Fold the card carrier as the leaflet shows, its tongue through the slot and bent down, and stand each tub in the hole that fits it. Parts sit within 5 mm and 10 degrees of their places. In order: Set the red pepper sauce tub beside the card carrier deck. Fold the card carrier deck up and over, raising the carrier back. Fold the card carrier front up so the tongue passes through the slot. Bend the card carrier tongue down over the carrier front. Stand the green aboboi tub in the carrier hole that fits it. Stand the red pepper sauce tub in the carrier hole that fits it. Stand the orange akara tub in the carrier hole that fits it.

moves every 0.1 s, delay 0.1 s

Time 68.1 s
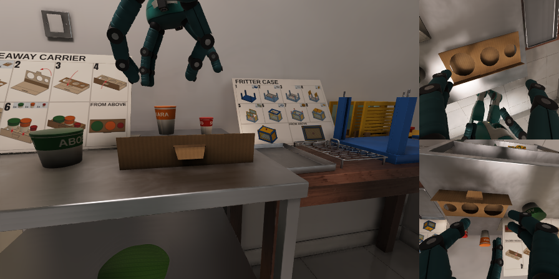C513 R488486324484586548405500468066t500458646i512541647m488541647e566454273 L489485351516599498598483487126t500575645i512426647m488426647e414451326 E534513

hold
hold
hold
L495501500500501500500t500497500i500502500m500502500
L488502499500502501500t500489500i500511500m500511500
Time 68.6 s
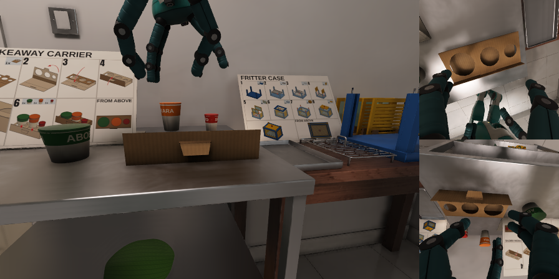C513 R490486324485586548405500470066t500458646i512541647m488541647e567453272 L492485351516599497597483485126t500575645i512426647m488426647e416450328 E534513

L477503499501504502500t500489500i500511500m500511500
L468504499501505502500t500497501i500499500m500499500
L460506498501506503500t500497501i500500501m500501500
L455506497501507503500t500499499i500503499m500503499
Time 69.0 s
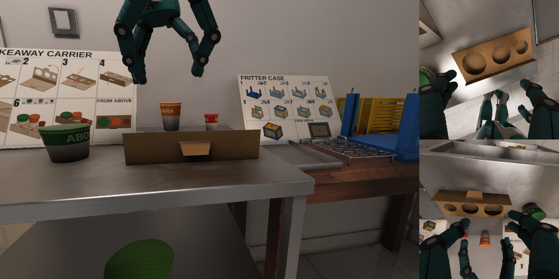C514 R490486324485586548405500470066t500458646i512541647m488541647e567453272 L480486351513599498597486478116t500566646i512433648m488433647e409448322 E534513

L453506498501508504500i500502499m500503499
L452507498501508504500t500499499i500501499m500502499
L453507498501508503500t500499500m500501500
L453507498501507503500t500495501i500503501m500504501e484483466
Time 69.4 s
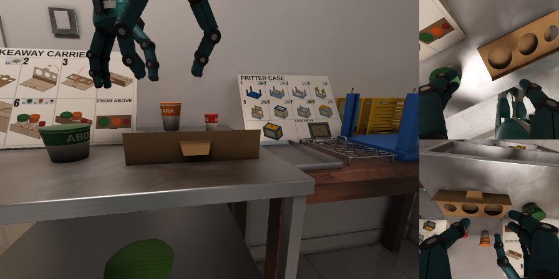C514 R490486324485586548405500470066t500458646i512541647m488541647e567453272 L459489350508600498594492467109t500563645i512436647m488438647e397438307 E534513

L453507498501507504500t500500501i500501500m500501500
L454507498501508504500t500497501i500503501m500504501
L455512498501508504500t500501500i500499500m500499500
L460518499501506503500t500497500i500502500m500502500
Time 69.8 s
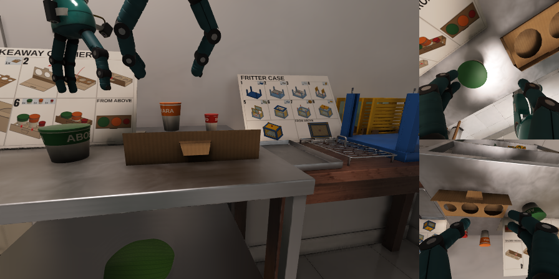C514 R490486324485586548405500470066t500458646i512541647m488541647e567453272 L436494349502600499589498455104t500561646i512438648m488441647e390430289 E534513

L475526500501504502500t500502499i500500499m500498499
L490531500
R500500500 L498526500
L500516500m500499500
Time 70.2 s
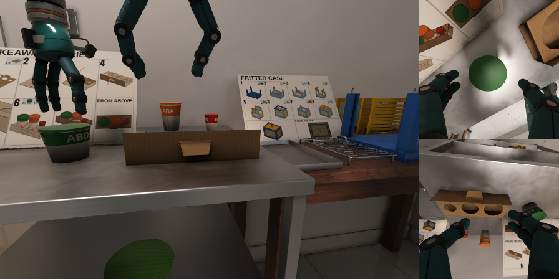C513 R490486324485586548405500470066t500458646i512541647m488541647e567453272 L429504348500600500587500451106t500562646i512439647m488439647e389429287 E534513

L501507500
L501502500
hold
hold
L499504499t500498500i500501500m500502500
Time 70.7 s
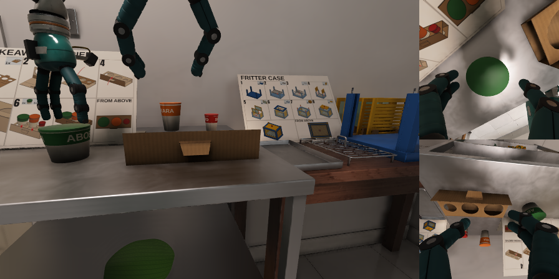C513 R490486324485586548405500470066t500458646i512541647m488541647e567453272 L429507348500600500587500451107t500562646i512438647m488438647e389429288 E534513

L497509498t500494501i500504501m500505501
L498513499t500498500i500501500m500501500
L499514500t500496501i500503501m500503501
L500513500t500501500i500500499m500500499
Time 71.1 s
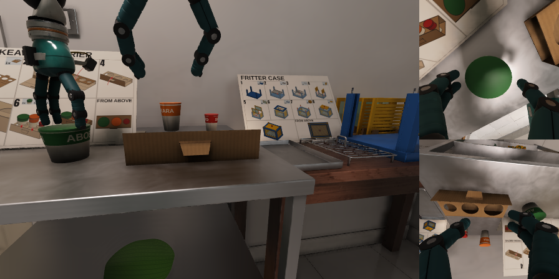C513 R490486324485586548405500470066t500458646i512541647m488541647e567453272 L428511348500600500587500451101t500559646i512441647m488441647e390429288 E534513

L500511500t500499500i500501500m500502500
Lt500502499i500498499m500499499
L500501500i500499500m500499500
L500500500
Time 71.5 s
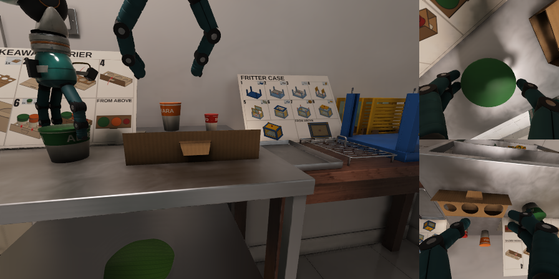C514 R490486324485586548405500470066t500458646i512541647m488541647e567453272 L428515348500600500587500451100t500558646i512441647m488442647e390430289 E534513

hold
Lt500495500i500504500m500505500
Lt500494500
Li500505500m500505500
Li500505500m500505500
Li500505500m500505500
Lt500499500i500505500m500505500
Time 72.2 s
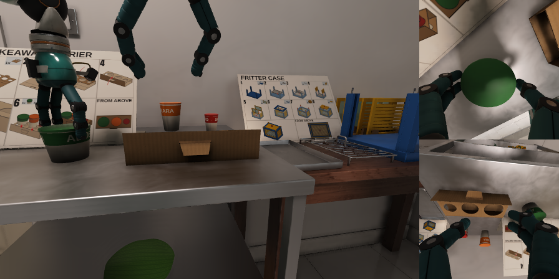C513 R490486324485586548405500470066t500458646i512541647m488541647e567453272 L428515348500600500587500451089t500554645i512447647m488449646e390430289 E534513

Lt500497500i500505500m500505500
Lt500496500i500505500m500505500
Lt500496500i500505500m500501500
Lt500496500i500505500
Lt500501500i500501500m500501500
Lt500498500i500502500m500504500
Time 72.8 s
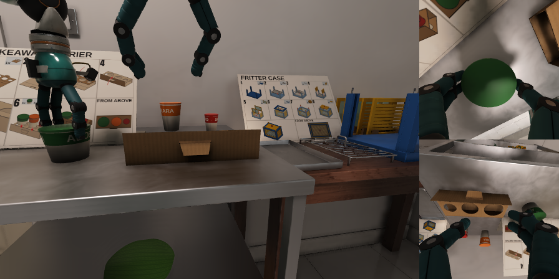C514 R490486324485586548405500470066t500458646i512541647m488541647e567453272 L428515348500600500587500451079t500550645i512454647m488453646e390430289 E534513

Lt500494500i500505500m500507500
Lt500491500i500507500m500508500
L500499500
L500494500t500490500i500508500m500509500
L500487500e497501496
L500476500t500490500e497500493
L501466500m500508500e498498492
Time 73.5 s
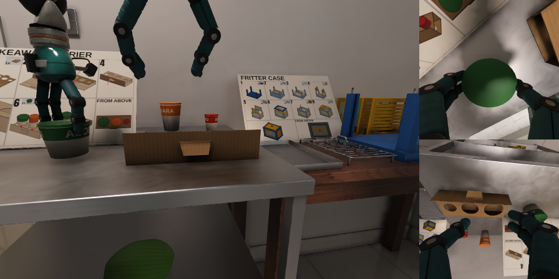C514 R490486324485586548405500470066t500458646i512541647m488541647e567453271 L428510348500600500587500451079t500550645i512454647m488454647e389430287 E534513

L507462500500499500500
L514464501500497500500
L528475502500494500500
L540486503500491500500
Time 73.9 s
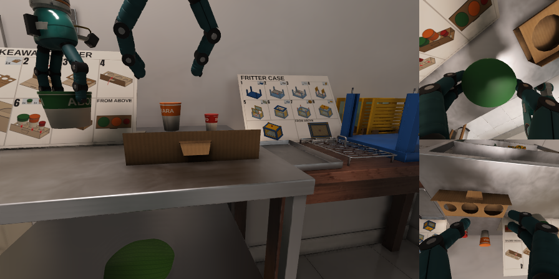C513 R490486324485586548405500470066t500458646i512541647m488541647e567453272 L433496348500600501589500454079t500550645i512454647m488454647e389429287 E534513

L547494504499490500500
L549497504499490500500
L548499504500490500500
L548499504500489500500
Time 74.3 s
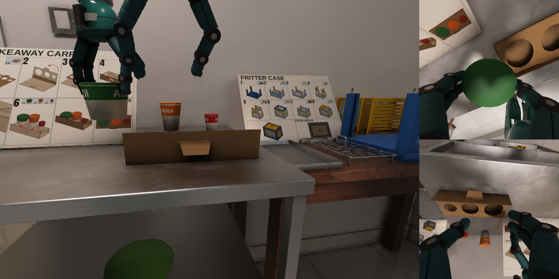C514 R490486324485586548405500470066t500458646i512541647m488541647e567453272 L456494350500600500595500470079t500550645i512454647m488454647e396437306 E534513

L546499504500490500500
L542501503501491500500
L530509502501494500500
L516516501500496499500e510508510
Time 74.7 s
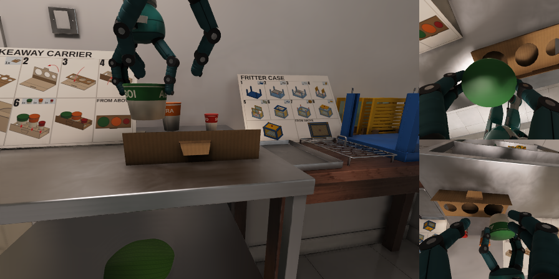C514 R490486324485586548405500470066t500458646i512541647m488541647e567453271 L473495351499600500598501482079t500550645i512454647m488454647e405447319 E534513

L506517500e502502502
L501513500e499499499
L500507500e499499499
hold
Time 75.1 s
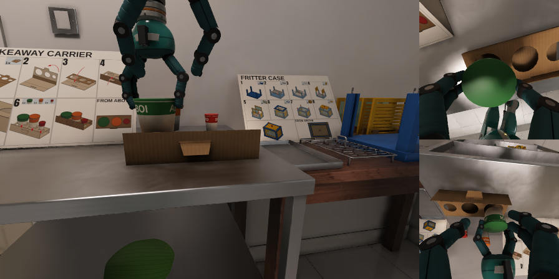C514 R490486324485586548405500470066t500458646i512541647m488541647e567453272 L475502352500600500599500484079t500550645i512454647m488454647e407449322 E534513

hold
hold
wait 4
L499502500502500502500
L500506501503500503500
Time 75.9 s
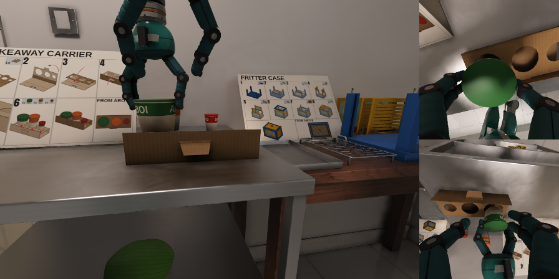C514 R490486324485586548405500470066t500458646i512541647m488541647e567453272 L475502352500600500599500484079t500550645i512454647m488454647e407449321 E534513

L500513501503500502500
L500518500
L500520501
L500518501
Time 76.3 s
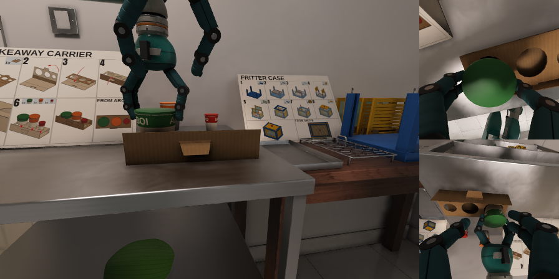C514 R490486324485586548405500470066t500458646i512541647m488541647e567453272 L475510352497600504599503484079t500550645i512454647m488454647e407451322 E534513

L500513501
L500509500
L501507500
L500505500
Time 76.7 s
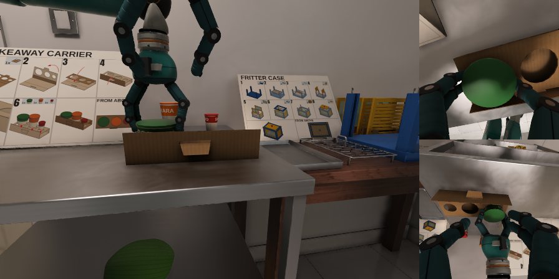C514 R490486324485586548405500470066t500458646i512541647m488541647e567453272 L475515353497600504599503484079t500550645i512454647m488454647e407453323 E534513

L500502500
hold
hold
L500500500t500495500i500504500m500504500
L500498500t500501500i500501500m500501500
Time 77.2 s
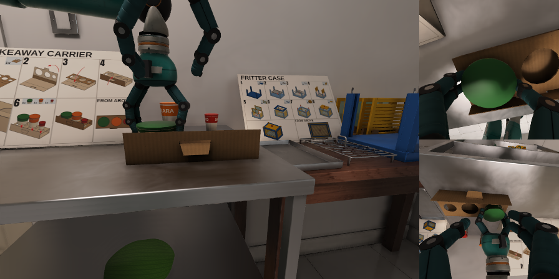C513 R490486324485586548405500470066t500458646i512541647m488541647e567453272 L475515353497600504599503484079t500549645i512454647m488454647e407453323 E534513

Lt500502500i500499500m500499500
Lt500502500i500497500m500497500
Lt500503500i500496500m500496500
Lt500507500i500491500m500492500
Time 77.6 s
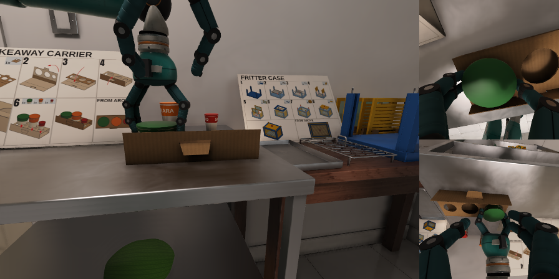C514 R490486324485586548405500470066t500458646i512541647m488541647e567453272 L475515353497600504599503484084t500552645i512452647m488451647e407453322 E534513

Li500491500m500492500
hold
hold
hold
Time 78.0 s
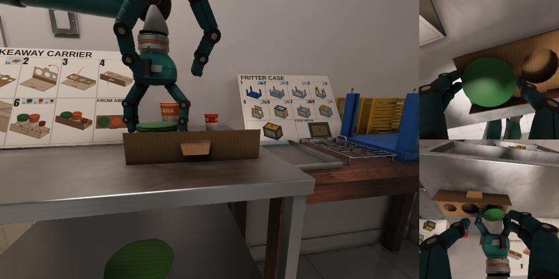C513 R490486324485586548405500470066t500458646i512541647m488541647e567453272 L475515353497600504599503484098t500559645i512443647m488443647e407453322 E534513

L500495499
L500489499
L500480500
L500473501
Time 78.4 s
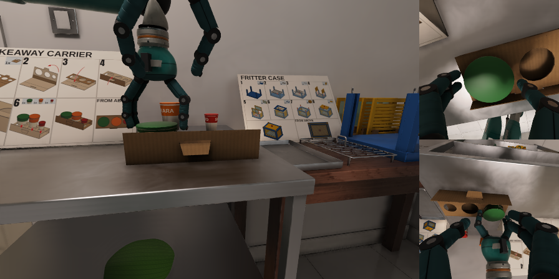C514 R490486324485586548405500470066t500458646i512541647m488541647e567453272 L475511352497600504599503484099t500559645i512442647m488443647e407452322 E534513

L499469500
L499470500
L500477500
L501487500
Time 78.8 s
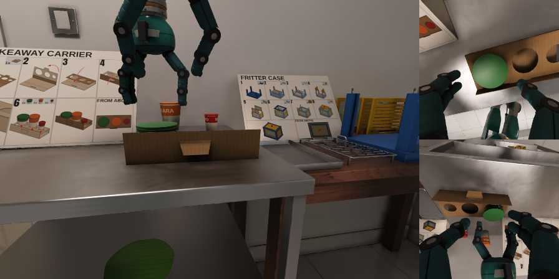C513 R490486324485586548405500470066t500458646i512541647m488541647e567453272 L475498353498600504599503484099t500559645i512442647m488443647e408450322 E534513

L500494500
hold
L500500500
hold
L500500500
hold
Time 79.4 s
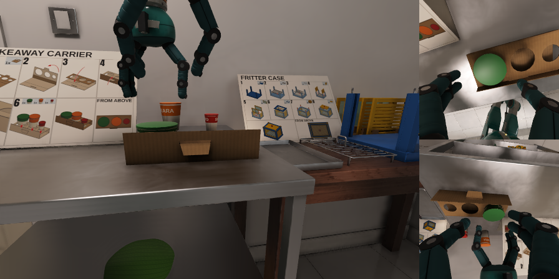C513 R490486324485586548405500470066t500458646i512541647m488541647e567453272 L475496353497600504599503484099t500559645i512442647m488443647e408449323 E534513

B504502499
B514507494
B528515488
B540521484
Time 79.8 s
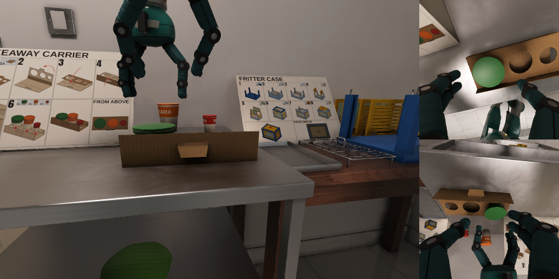C514 R486490325485586548405500470066t500458646i512541647m488541647e563457273 L471499354498600504599503485099t500559645i512442647m488443647e404454322 E534513

B546524482
B546524482
B539521484
B528515488
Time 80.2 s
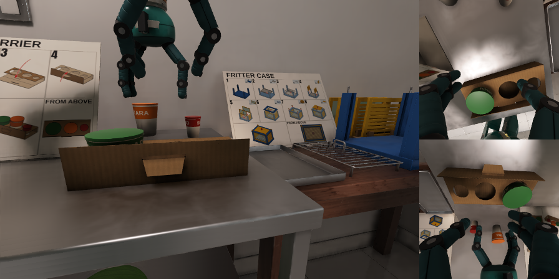C514 R489488333486586548404500472066t500458646i512541647m488541647e565455278 L475498362497600504598503482099t500559645i512442647m488443647e407452333 E534513

B513507494
hold
hold
hold
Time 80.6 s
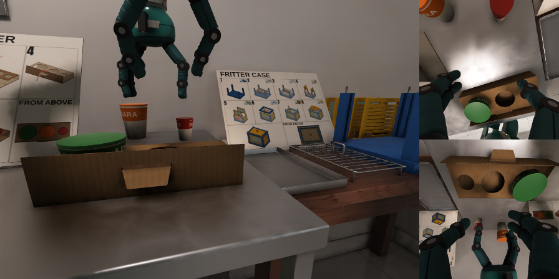C514 R486484323485586548405500470066t500458646i512541647m488541647e563451272 L471494352497600504599503485099t500559645i512442647m488443647e405448322 E534513

hold
hold
hold
hold
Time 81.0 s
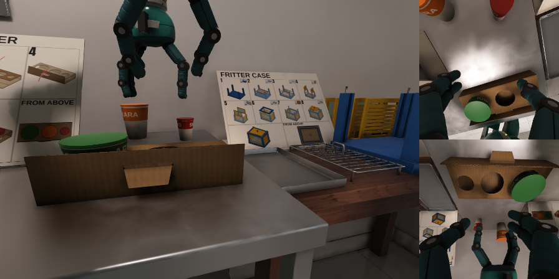C513 R490493323485586548405500470066t500458646i512541647m488541647e567460271 L475503352497600504599503485099t500559645i512442647m488443647e408456321 E534513

hold
R503500495 L501500506500502500500t500496501i500501500m500501500
R506500487 L503500512500506500500t500485501i500509500m500510500
R512500476 L507499522499511500500t500486500i500511500m500512500
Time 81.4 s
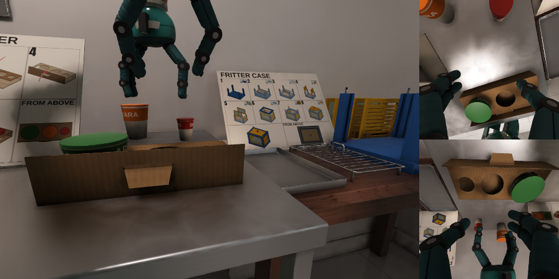C513 R491493321485586548405500470066t500458646i512541647m488541647e568460271 L475503353497600504598503482096t500556646i512443647m488444647e409457322 E534513

R516500467 L509498531499514500500t500492500i500511500m500512500
R518500463 L510498536499516500500t500497500i500504500m500505500
R518500464 L511498538499518499500t500498500i500504500m500504500
R513500473 L511498538499518499500t500506500i500502500
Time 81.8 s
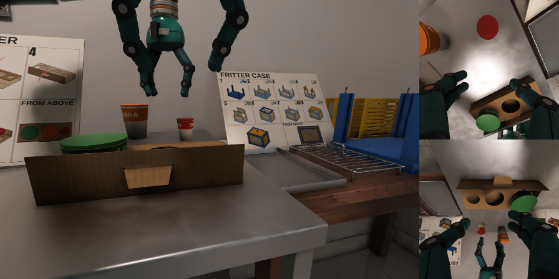C513 R498493305484586548405500470066t500458646i512541647m488541647e579461268 L480502369499600502591501458073t500545646i512454647m488456647e419463330 E534513

R508500483 L510499538499518500500t500501500i500506500m500506500
R503501492 L510501539500518500500t500502500i500500499m500500499
L510506537500517499500t500496500i500502500m500502500
R500500500 L508520526500512500500t500497500i500500499m500498500
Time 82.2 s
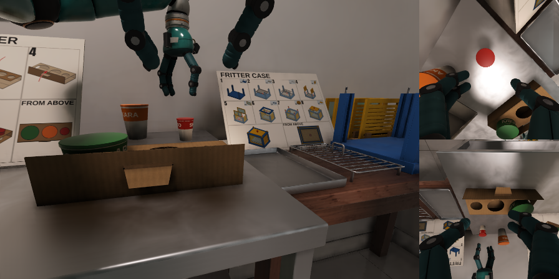C513 R500493300485586548405500470066t500458646i512541647m488541647e581461267 L484503386500600499576499435072t500547646i512457646m488459646e434466335 E534513

L504532514501507500500i500503500m500501500
L501529506501503500500t500495499i500505500m500504500
L500518502t500499499i500499500m500499500
L501508500i500498500
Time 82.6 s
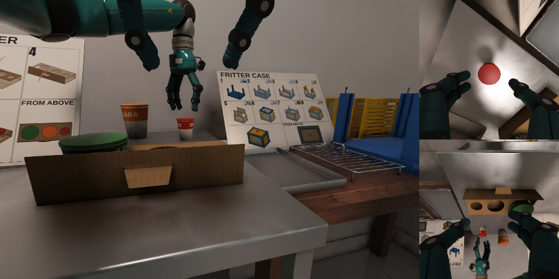C513 R500493300485586548405500470066t500458646i512541647m488541647e581461267 L485513390500600500572500430065t500543645i512460646m488460646e436470336 E534513

hold
L500500500
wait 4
R499500499
hold
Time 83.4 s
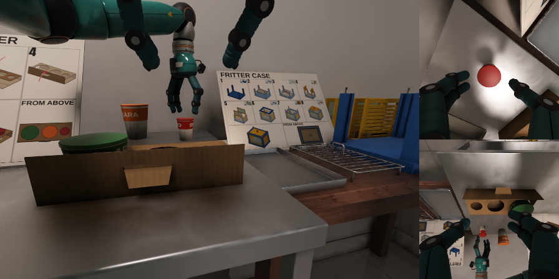C513 R500493300485586548405500470066t500458646i512541647m488541647e581461267 L485515390500600500572500430069t500544645i512458646m488458646e435471336 E534513

hold
hold
L500505500t500497500i500502500m500502500
L500510499t500494500i500504500m500504500
L500513500t500498500i500501500m500501500
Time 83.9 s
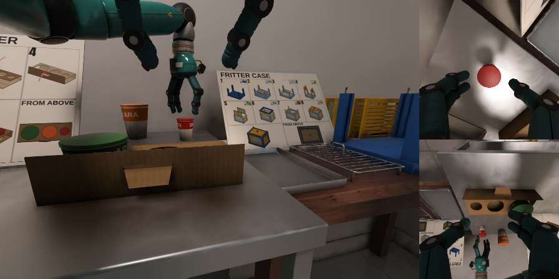C513 R500493300485586548405500470066t500458646i512541647m488541647e581461267 L485516390500600500572500430066t500542645i512459646m488459646e435472336 E534513

L500514500i500501500m500501500
L500513500
L500510500
L500506500
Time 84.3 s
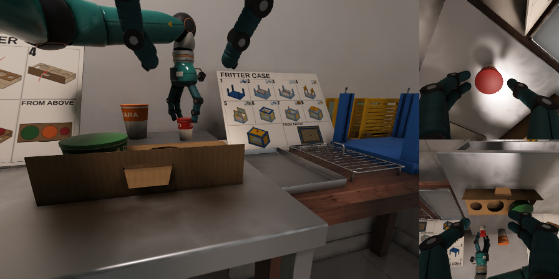C513 R500493300485586548405500470066t500458646i512541647m488541647e581461267 L485521390500600500572500430063t500541645i512460646m488460646e434473336 E534513

hold
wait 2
Lt500495500i500505500m500505500
hold
Lt500495500i500505500m500505500
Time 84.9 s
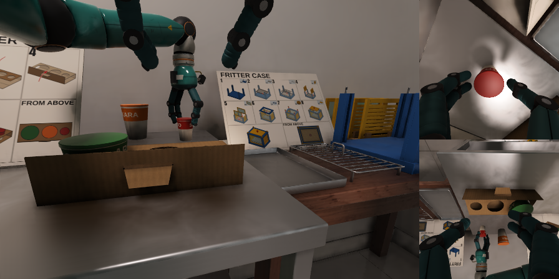C513 R500493300485586548405500470066t500458646i512541647m488541647e581461267 L485523390500600500572500430059t500539645i512462646m488462647e434474336 E534513

Lt500495500i500505500m500505500
Li500505500m500505500
Lt500496500i500505500m500505500
Lt500496500i500505500m500505500
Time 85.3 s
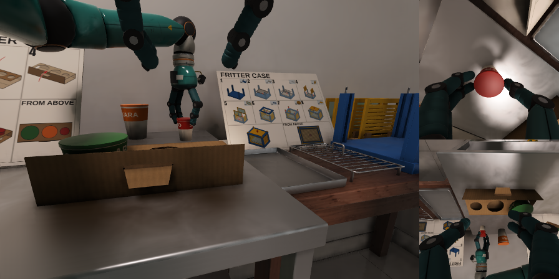C513 R500493300485586548405500470066t500458646i512541647m488541647e581461267 L485523390500600500572500430048t500533645i512468646m488468647e434474336 E534513

Lt500496500i500505500m500505500
Lt500501500i500505500m500501500
Lt500499500i500501500m500501500
Lt500495499i500502499m500503499
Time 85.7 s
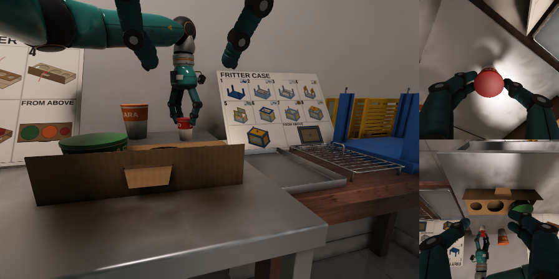C513 R500493300485586548405500470066t500458646i512541647m488541647e581461267 L485523390500600500572500430044t500533645i512472647m488471647e434474336 E534513

Lt500491499i500504499m500506499
Lt500490498i500505499m500507499
Li500506499
L500496500i500507499m500508498
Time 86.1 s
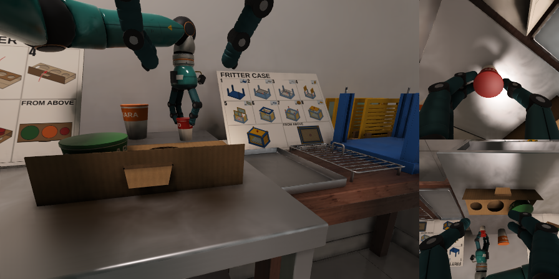C513 R500493300485586548405500470066t500458646i512541647m488541647e581461267 L485523390500600500572500430041t500530645i512472646m488471647e434474336 E534513

L500490500
L500480500t500492498
L500468499
L501462495
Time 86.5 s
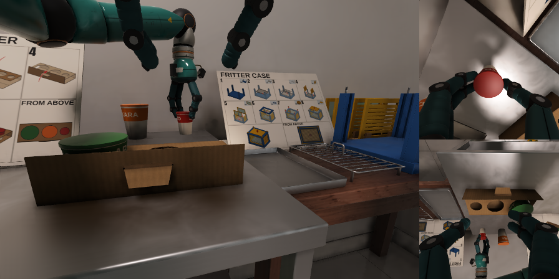C513 R500493300485586548405500470066t500458646i512541647m488541647e581461267 L485517390500600500572500430040t500530645i512472647m488472647e435472336 E534513

L503461487500498500500
L507469474500496500500e490479496
L512482460500494500500
R500499500 L514493453499492500500
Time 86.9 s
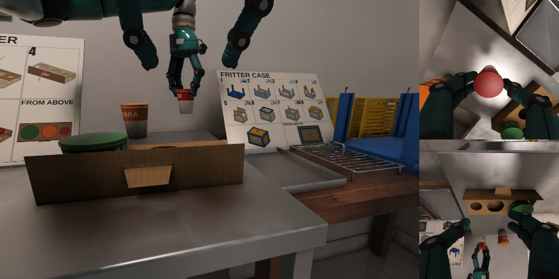C513 R497484302485586548405500470066t500458646i512541647m488541647e577452269 L484493383500600501575500434040t500530645i512473647m488472647e430456337 E534513

L515497450499492500500
L515499450499492500500
L516499450499491500500
L516499450499491500500
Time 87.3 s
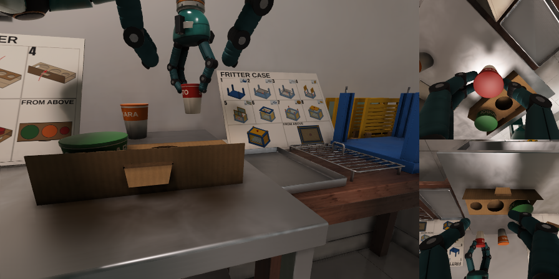C513 R497484302485586548405500470066t500458646i512541647m488541647e577452269 L491491361500600500582500443040t500530645i512473647m488472646e424454335 E534513

L516499450499492500500
L515499451500492500500
L515499453500492500500
L513505461499494500500e510497502
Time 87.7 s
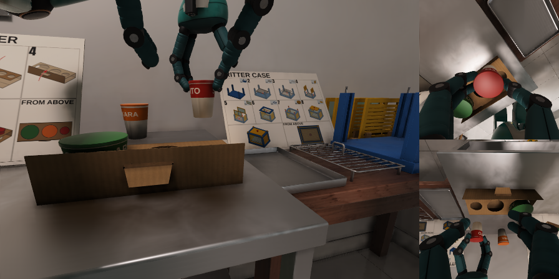C513 R497484302485586548405500470066t500458646i512541647m488541647e577452269 L498491339500600501589501454040t500530645i512473647m488472646e426453335 E534513

L508514476499496500500e505501503
L504519488
L501519496
L500511500
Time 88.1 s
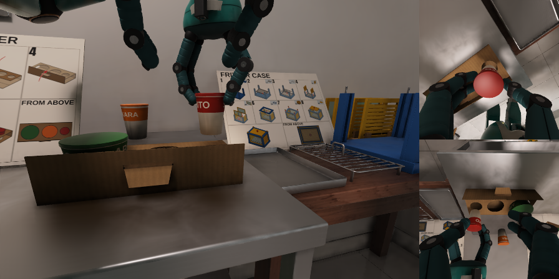C513 R497484302485586548405500470066t500458646i512541647m488541647e577452269 L501498329500600500591501459040t500530645i512473647m488472646e429455336 E534513

L500505500
hold
hold
L501504500
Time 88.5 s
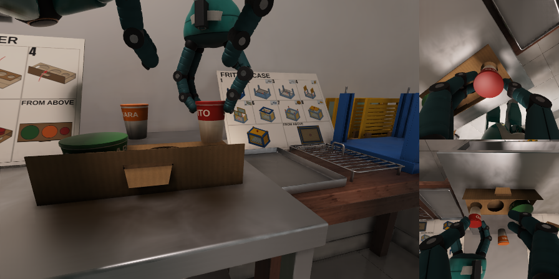C513 R497484302485586548405500470066t500458646i512541647m488541647e577452269 L501499329500600500591500459040t500530645i512473647m488472646e429456336 E534513

L501509499
L501515499
L500519499
L500521500
